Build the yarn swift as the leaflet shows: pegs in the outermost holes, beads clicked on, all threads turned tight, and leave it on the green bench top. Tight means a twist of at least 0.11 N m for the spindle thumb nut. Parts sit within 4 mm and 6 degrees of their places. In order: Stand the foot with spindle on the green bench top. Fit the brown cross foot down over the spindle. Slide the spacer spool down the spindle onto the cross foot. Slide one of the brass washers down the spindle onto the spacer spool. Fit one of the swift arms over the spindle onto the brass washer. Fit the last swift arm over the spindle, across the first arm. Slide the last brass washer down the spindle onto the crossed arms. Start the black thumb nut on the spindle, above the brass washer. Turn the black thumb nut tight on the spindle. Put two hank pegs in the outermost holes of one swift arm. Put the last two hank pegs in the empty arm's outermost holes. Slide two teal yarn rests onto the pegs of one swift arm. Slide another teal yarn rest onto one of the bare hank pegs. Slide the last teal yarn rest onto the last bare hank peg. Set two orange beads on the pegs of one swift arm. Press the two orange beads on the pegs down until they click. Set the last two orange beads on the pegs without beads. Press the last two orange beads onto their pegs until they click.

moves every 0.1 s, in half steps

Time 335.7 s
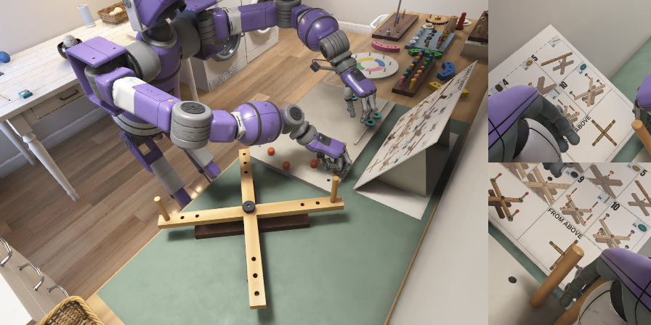C544 R554678416519598492590479463028t515525624i524568625m506568626r490540566e459611395 L575649441511598483447521583028t515475624i524432626m506432625r490460566e531601539

Ri500495500
Rt500505500i500495500m500494500
Rt500504500i500495500m500494500
Rt500504500i500495500m500494500
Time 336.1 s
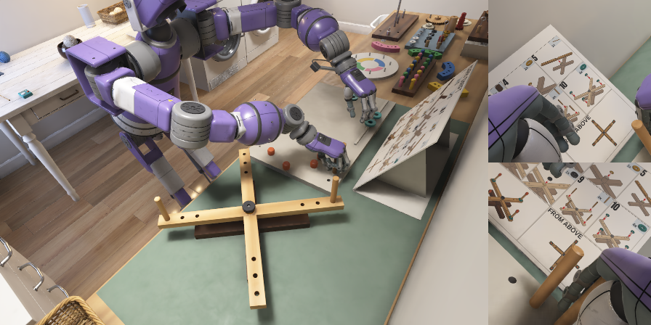C544 R554678416519598492590479463015t515531624i524562626m506561626r490540566e459611395 L575649441511598483447521583028t515475624i524432626m506432625r490460566e531601539

Rt500504500i500495500m500494500
Rt499504500i500494500m500494500
Rt499500500i500494500m500499499
Rt500503499i499498499m500498498
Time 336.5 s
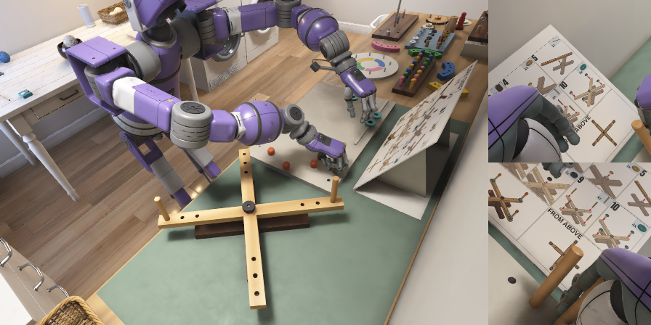C544 R554678416520598492590479463008t515533625i525556626m506556627r490540566e459611395 L575649441511598483447521583028t515475624i524432626m506432625r490460566e531601539

Rt500506498m500497498r500501498
R500504500
R500506500r500500497
R500506500i500498499r500500497
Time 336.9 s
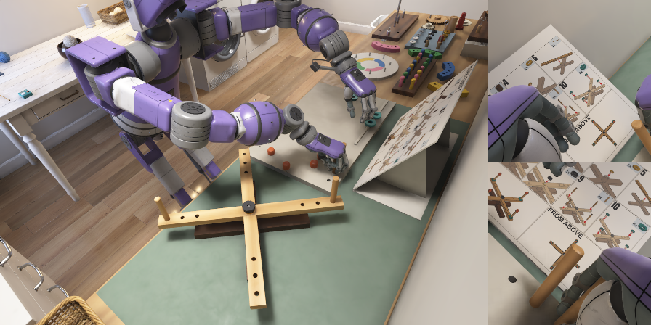C544 R554678416519598492590479463008t515534624i524557625m506556626r490541564e459611395 L575649441511598483447521583028t515475624i524432626m506432625r490460566e531601539

hold
Rt500504499r500501498
hold
R500500500
R500482500
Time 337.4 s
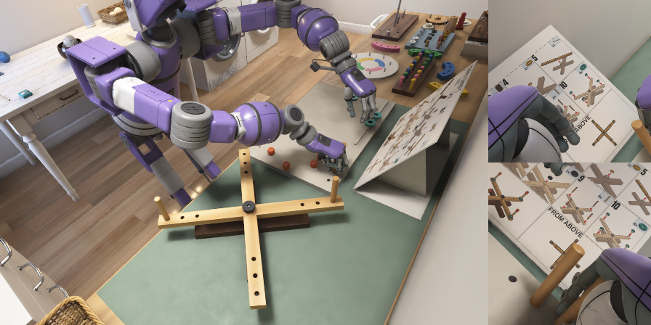C544 R554678416519598492590479463008t515534624i524557625m506556626r490541561e459611395 L575649441511598483447521583028t515475624i524432626m506432625r490460566e531601539

R500460500e499470494
R500444500e498460491
R500438500e498460491
R500438500e494462490
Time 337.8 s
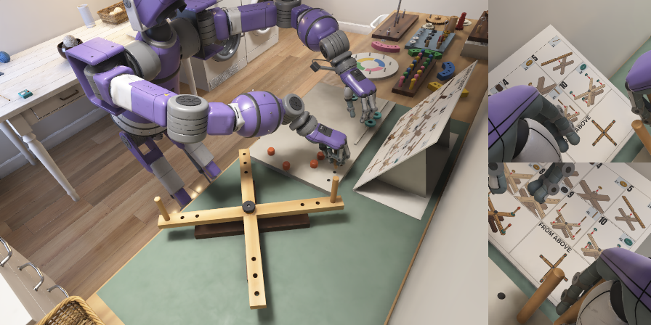C544 R554668416520598492590479463008t515534624i524557625m506556626r490541561e458604394 L575649441511598483447521583028t515475624i524432626m506432625r490460566e531601539

R500432500e496458493 L500496500
R497414497e490450489 L497484495
R493402486500502500500e485442486 L491472487
R477414460 L473474465
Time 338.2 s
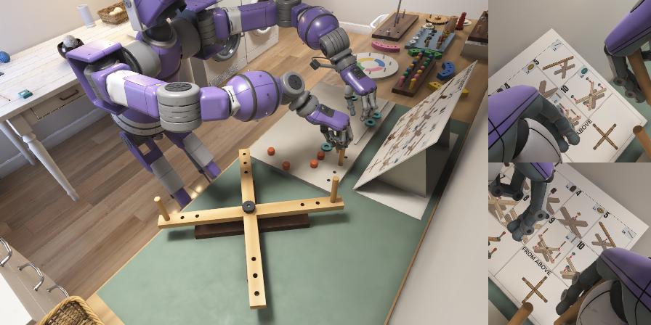C544 R554650414520598492590479462008t515534624i524557625m506556626r490541561e456594391 L574646440511598482447521582028t515475624i524432626m506432625r490460566e531600539

R458444433501502502500 L458488443
R448466409501502502500 L451498431
R445482405e433484445 L454508436
R445488405500502500500 L469522458
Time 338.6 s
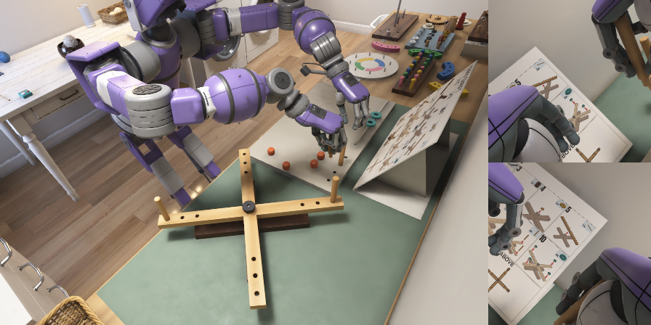C544 R543641397519598492590480461008t515534624i524557625m506556626r490541561e443589380 L564645427511598483447521583028t515475624i524432626m506432625r490460566e533600529

R443488404 L484530480498500500500
R442490406501502502500 L495522495
R443488404e428494466 Le500506500
R441488404500502502500t501505499e429494471
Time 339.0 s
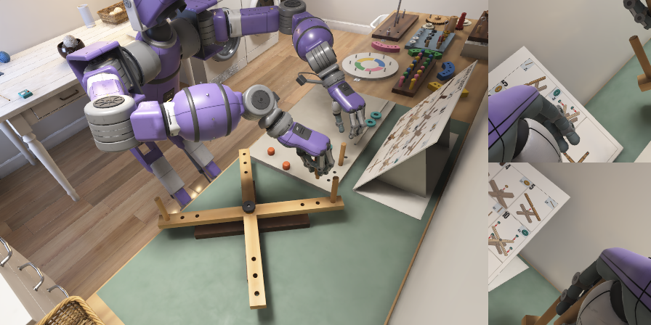C544 R531639376518598492589480460008t515534624i524557625m506556626r490541561e427588370 L562649424512598482447521582028t515475624i524432626m506432625r490460566e533602527

R442488406e432498476 Le500498498
R443490402500504500500e437498481
R445490405
R445486405502502500500
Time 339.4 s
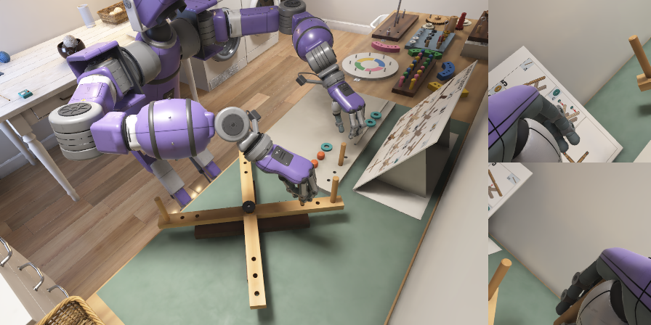C544 R518636356518598492589480458008t516534625i524557625m506556626r490541561e413588366 L562649424511598482447521582028t515475624i524432626m506432625r490460566e533602527

R443488402501502502500
R443490404500502502500
R444492407e460504497
R443498404500502500500e464506498
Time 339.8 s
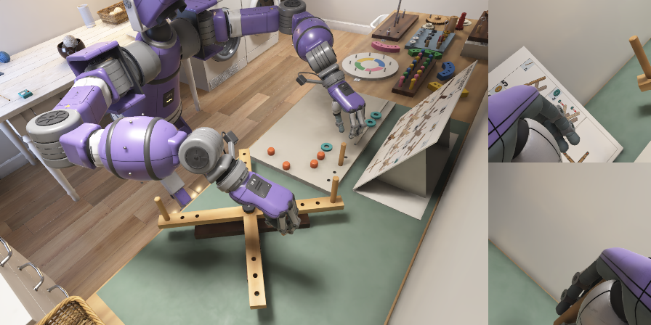C544 R508634337517598492588481457008t516534625i524557625m506556626r490541561e403590364 L562649424511598482447521582028t515475624i524432626m506432625r490460566e533602527

R446512409500504500500e476514496
R454546423e482526498
R466574443e493536496
R481578469500502502500e503532497
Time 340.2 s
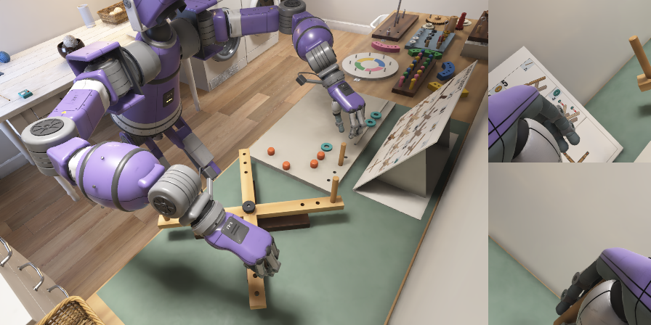C544 R496642318517598492587481455008t516534625i524557625m506556626r490541561e399595363 L562649424511598482447521582028t515475624i524432626m506432625r490460566e533602527

R493566488e504524499
R500536498
R500512500
hold
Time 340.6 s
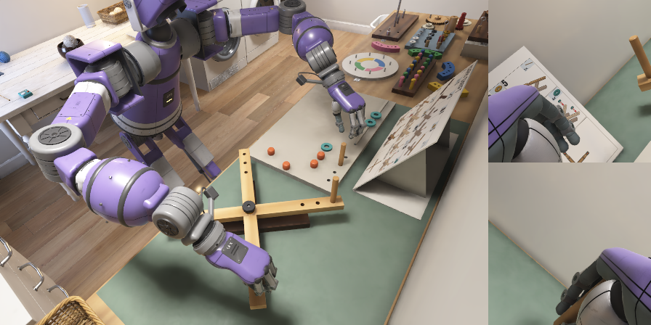C544 R495651317516598492587482455008t516534625i524557625m506556626r490541561e400598363 L562649424511598482447521582028t515475624i524432626m506432625r490460566e533602527

hold
L495518497
L489540493502500500500
L493558496
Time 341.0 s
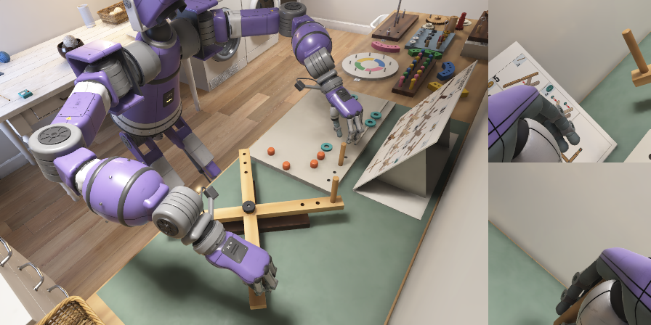C544 R495651317516598492587482455008t516534625i524557625m506556626r490541561e400598363 L561653423511598483447521583028t515475624i524432626m506432625r490460566e533604527

L499568498e499524494
L500572500
L500570500
L500568500
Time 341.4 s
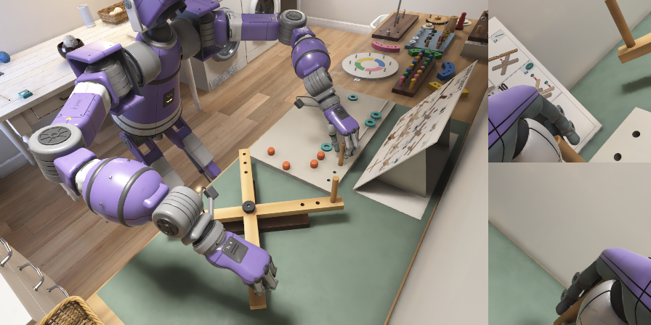C544 R495651317516598492587482455008t516534625i524557625m506556626r490541561e400598363 L561670423511598483447520583028t515475624i524432626m506432625r490460566e533611525

L500560500
L500544500
L500526500
L500512500
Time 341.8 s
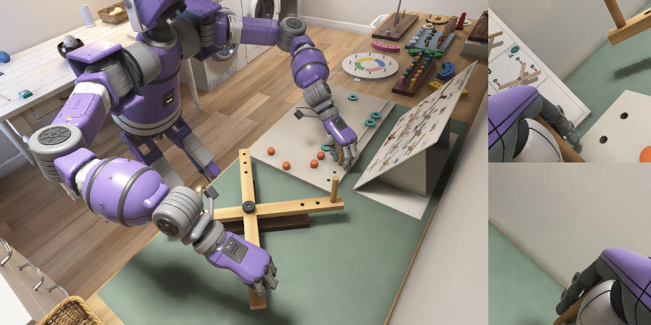C544 R495651317516598492587482455008t516534625i524557625m506556626r490541561e400598363 L561678423511598483447520583028t515475624i524432626m506432625r490460566e532616524

hold
hold
Lt500497500i500504500m500502500
Lt500495500i500506500m500505500
Li500506500
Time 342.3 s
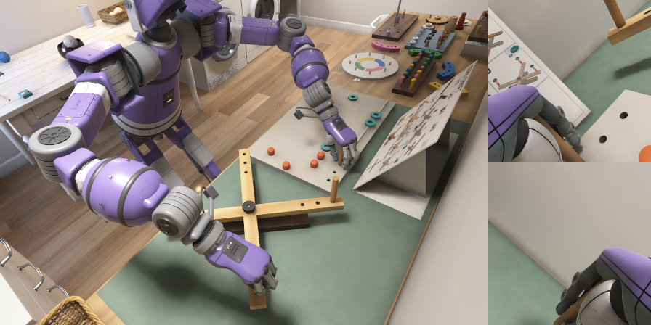C544 R495651317516598492587482455008t516534625i524557625m506556626r490541561e400598363 L561678423511598483447521583026t515474624i524433626m506432625r490460566e532616524

L500502500t500495500i500506500m500505500
Lt500496500i500506500m500505500
Lt500496500i500506500m500505500
Lt500496500i500507500m500505500
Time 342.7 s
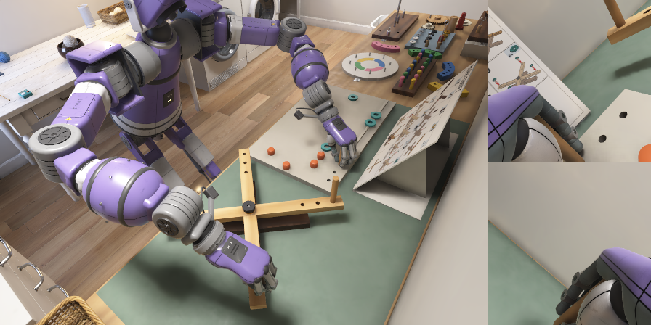C544 R495651317516598492587482455008t516534625i524557625m506556626r490541561e400598363 L561678423511598483447520583012t515468624i524442626m506440625r490460566e532616524

Lt499500500i500507500m500505500
Lt500501500i500502499m500505500
Lt500497499i499504498m500501499
Lt501492498i499503498m500501499r500500498
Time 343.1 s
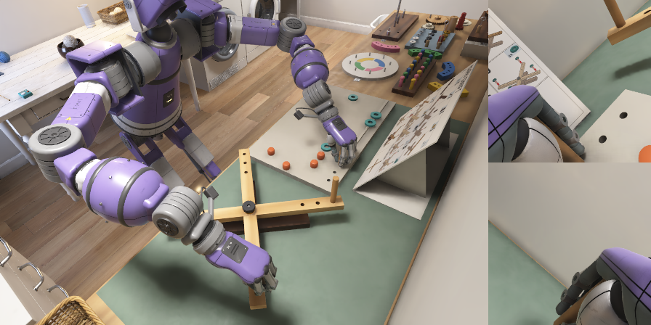C544 R495651317516598492587482455008t516534625i524557625m506556626r490541561e400598363 L561678423511598483447521583009t515469625i524445626m506444626r490460566e532616524

L500504500m500500499r500500497
L500506500t501494498
L500506500r500500497
hold
hold
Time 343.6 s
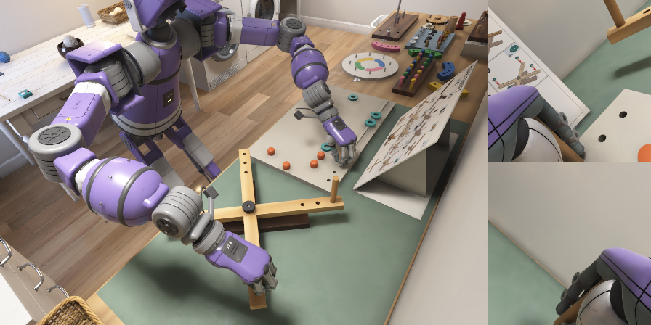C544 R495651317516598492587482455008t516534625i524557625m506556626r490541561e400598363 L561678423511598483447521582008t515467624i524445626m506443625r490460562e532617524

L500486500t501494499r500499499
Rt499505498i499498500 L500464500e503476505
L500446498e505466505
L500444500
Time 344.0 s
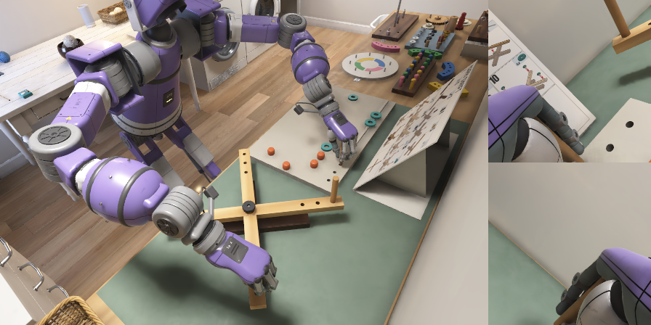C544 R495651317516598492587482455008t516534624i524557626m506556626r490541561e400598363 L561672423511598483447521582008t515467624i524445626m507442625r490459561e533612524

L492452500500504500500
L482458500500508500500
L456472502500518500500
L431482504500530500500
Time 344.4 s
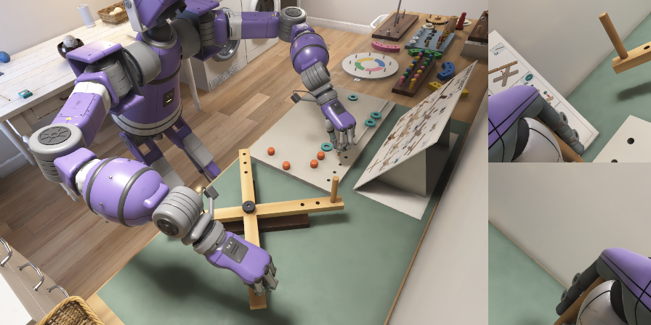C544 R495651317516598492587482455008t515534624i524557626m506556626r490541561e400598363 L556663423510598482453521586008t515467624i524445626m507442625r490459561e533608527

L417488505502538500500
L415488502502538500500e499482512
L413488502502538500500e500480510
L415488504502536500500e500484508
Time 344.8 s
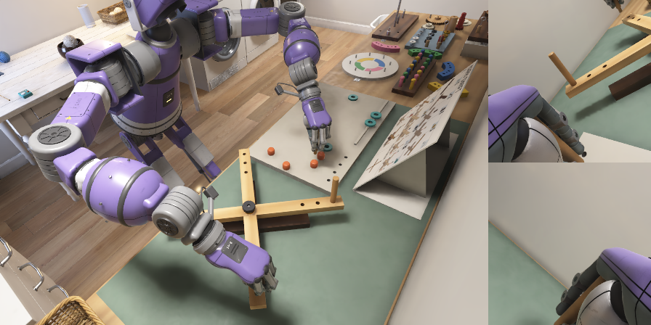C544 R495651317516598492587482455008t515534624i524557626m506556626r490541561e400598363 L538660424506598481479520596008t515467624i524445626m507442625r490459561e533605530

L415488504500536502500t502495499m500503499e501484506
L415488502500538502500e500486498
L415488502502538500500
L415488502502538500500
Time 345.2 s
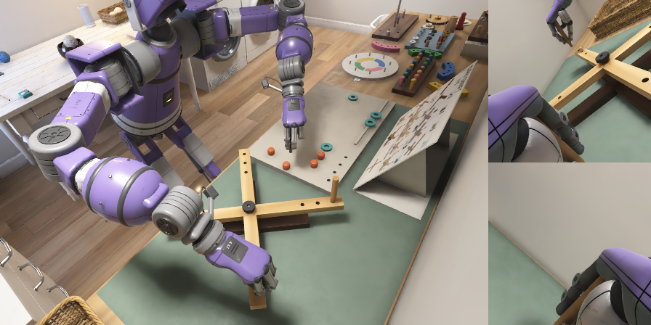C544 R495651317516598492587482455008t515534624i524557626m506556626r490541561e400598363 L519658425500598480506520598008t516467625i524445626m507443625r490459561e533602530

L415488502501538502500
L415488502501538502500
L415488502502538500500
L417488503500536500500e503488470
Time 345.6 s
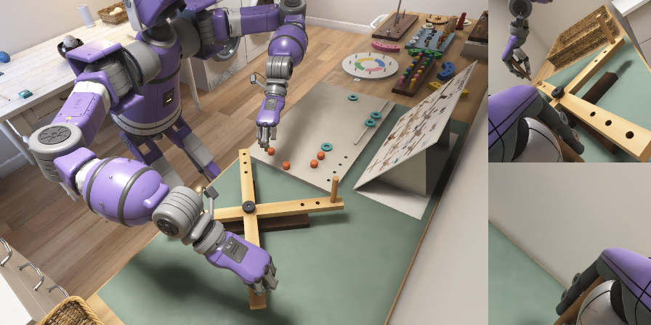C544 R495651317516598492587482455008t515534624i524557626m506556626r490541561e400598363 L500655425495598482533518593008t516467625i524445626m507443625r490459561e533601526

L415488502500536500500e504490468
L417488503502536500500
L430490502502530500500
L449494500501522502500
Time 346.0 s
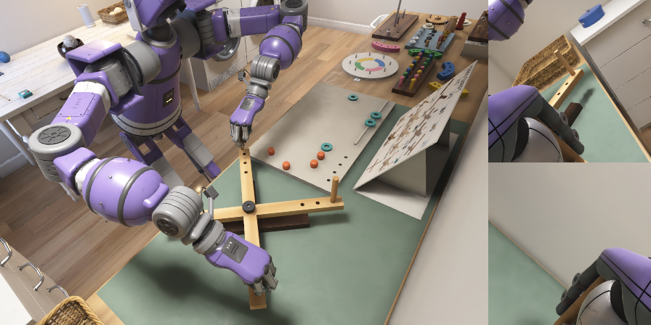C544 R495651317516598492587482455008t515534624i524557626m506556626r490541561e400598363 L483653426491598485555518581008t516467625i524445626m507443625r490459561e534599518

L473496502500512502500
hold
L500500500
hold
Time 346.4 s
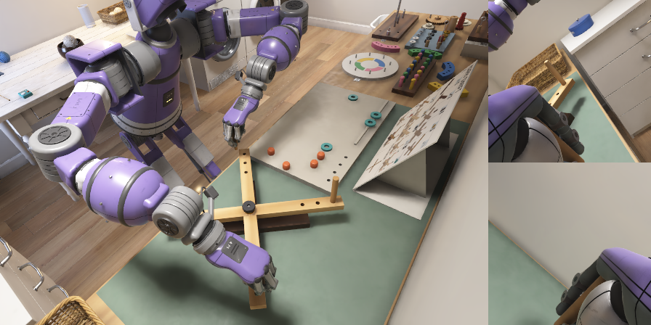C544 R495651317516598492587482455008t515534624i524557626m506556626r490541561e400598363 L479652426489598485560518578008t516467625i524445626m507443625r490459561e534600517

R498502501 L502502500
R486510507500500498500 L517508506500500498500
R475518510501500496500 L530514511
R478522507 L529518509500500498500
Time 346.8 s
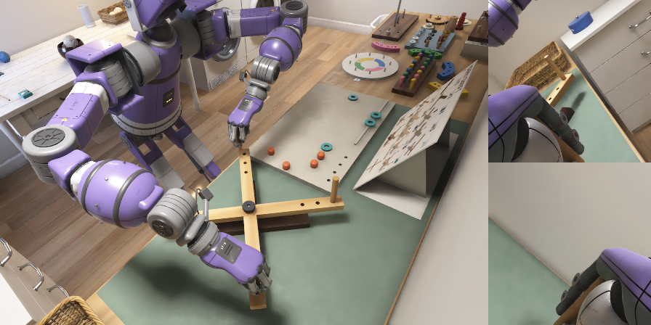C544 R492654318518598492587480454008t515534624i524557626m506556626r490541561e396599363 L484654428490598485560518578008t516467625i524445626m507443625r490459561e534601519

R487520501 L520518501t500494499
R496514499 L511514498
hold
L500500500500500498500
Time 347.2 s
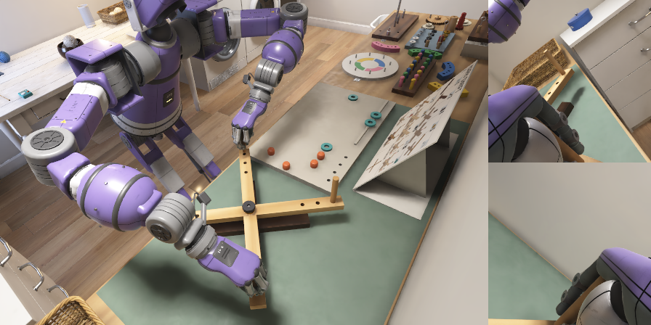C544 R491656318518598492587480454008t515534624i524557626m506556626r490541561e395600363 L485656428490598486560517578008t515467625i524445626m507443625r490459561e534603520

R500498500
hold
R500500498
R505506495498500500500 L497508493
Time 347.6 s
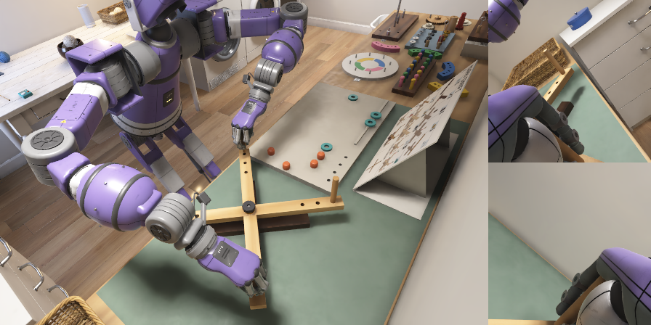C544 R491656318518598492587480454008t515534624i524557626m506556626r490541561e395600363 L485656427491599486560517578008t515467625i524445626m507443625r490459561e534603520

R508512492 L496514489
R506510493
R501504496500500498500
R498504500t501504499m500498499 L500504500
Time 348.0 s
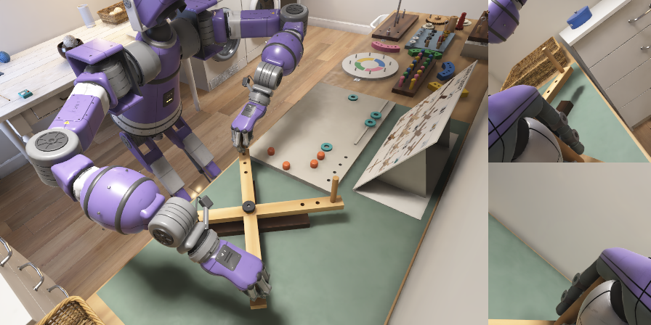C544 R492658317519598491587479455008t515534624i524557626m506556626r490541561e396601363 L485658426491599486560517578008t515467625i524445626m507443625r490459561e534603518

R498508500 L500508500
R500516500 L500516500e500500498
R500522500 L502522500
R500520500 L502518500
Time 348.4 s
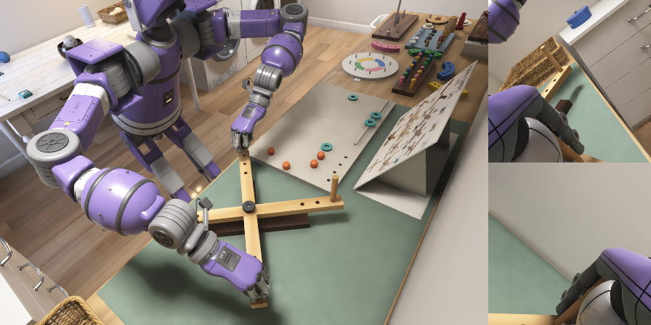C544 R492659317520598491586478455008t516534624i524557626m506556625r490541561e396602363 L485660426491598485560517578008t515467625i524445626m507443625r490459561e534604518

hold
hold
hold
L502496499
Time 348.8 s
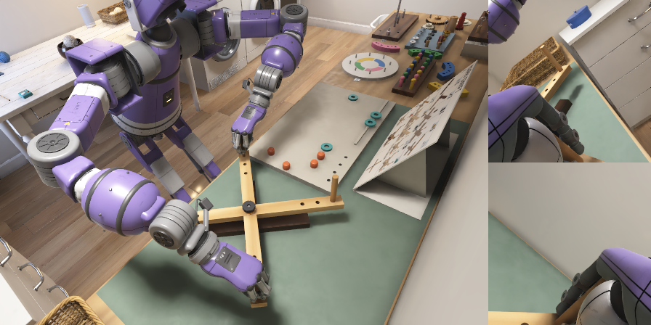C544 R492660317520598491587479455008t516534624i524557626m506556625r490541561e396602363 L485660426491598485560517578008t515467625i524445626m507443625r490459561e534604518

L502480499
R500506500 L494470499
R500498500 L482464500
L473468500
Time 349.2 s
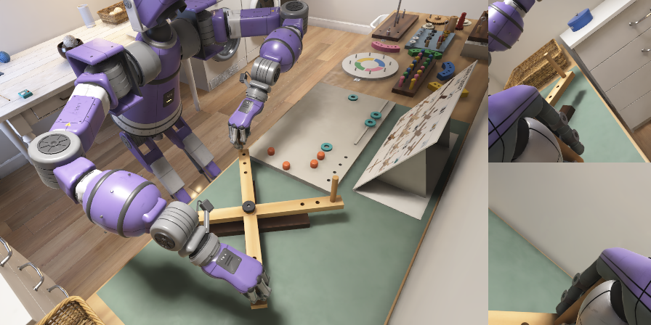C544 R492661317519598491587479455008t516534624i524558626m506556626r490541561e396602363 L483654426491599486560517578008t515467625i524445626m507443625r490459561e534601517

R498498500 L474476498
L484488498
hold
Rt499504499
hold
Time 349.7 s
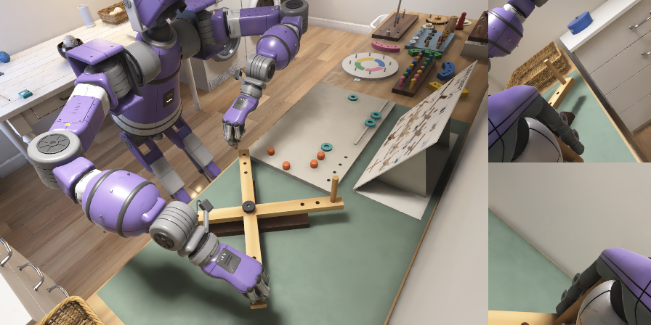C544 R492661317519598491587479455008t516534624i524557626m506556626r490541561e396602363 L480651426491599486560517578008t515467625i524445626m507443625r490459561e534599516

L502500500
L514510510
L527520517500500498500
L526524512e500506518
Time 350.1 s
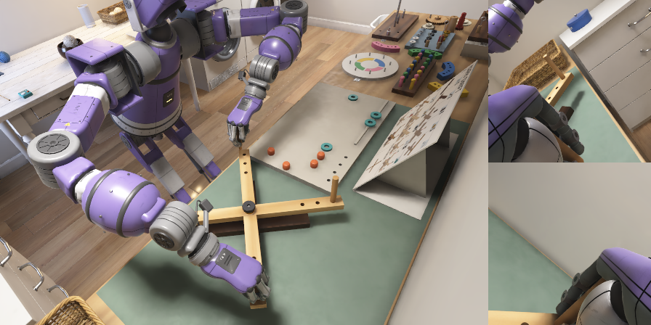C544 R492661317519598491587479455008t516534624i524557626m506556626r490541561e396602363 L483654428492599486560516578008t515467625i524445626m507443625r490459561e534601519

L518522504502500499500
L508514500
hold
hold
hold
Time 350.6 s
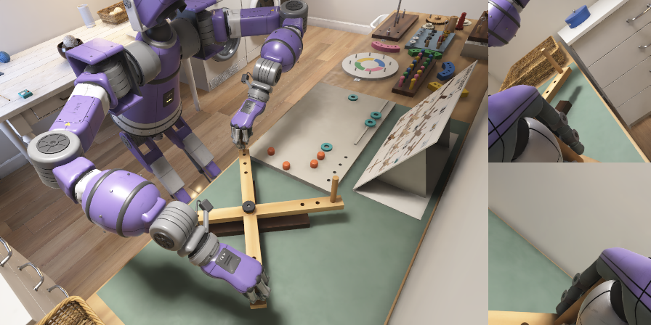C544 R492661317519598491587479455008t516534624i524557626m506556626r490541561e396602363 L485657428492599487560515578008t515467625i524445626m507443625r490459561e534601519

L499504496
L500510492499500498500
L500512490
L500510492
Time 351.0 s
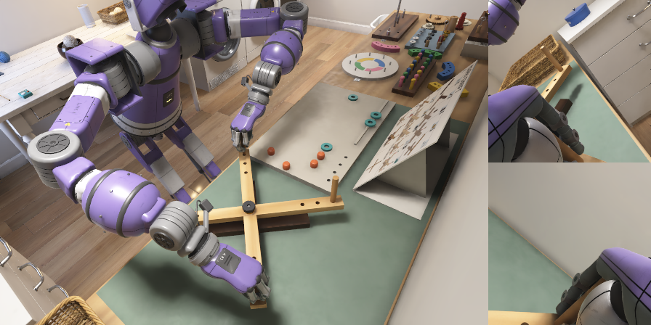C544 R492661317519598491587479455008t516534624i524557626m506556626r490541561e396602363 L485658427493599486560515578008t515467625i524445626m507443625r490459561e534602518

L499506496
hold
L500504502
L501506502
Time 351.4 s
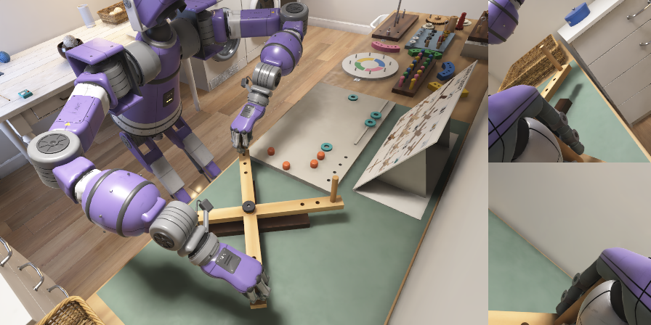C544 R492660317519598491587479455008t516534624i524557626m506556626r490541561e396602363 L485659426493599486560515578008t515467625i524445626m507443625r490459561e534602517

L501512502
L500518502
L500518502
hold
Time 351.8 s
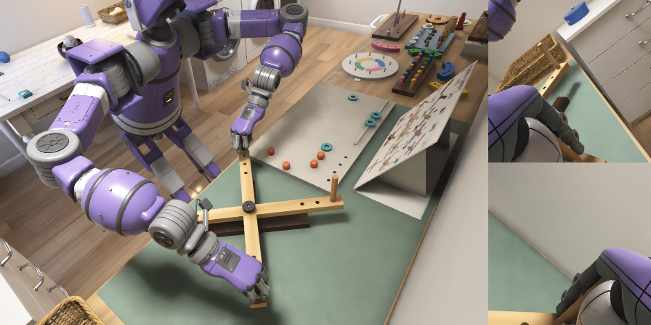C544 R492660317519598491587479455008t515534624i524557626m506556626r490541561e396602363 L485661427493599486560515578008t515467625i524445626m507443625r490459561e534604518

hold
hold
R500516500 L502508500
R500528500 L502514499
R500536500 L502518499
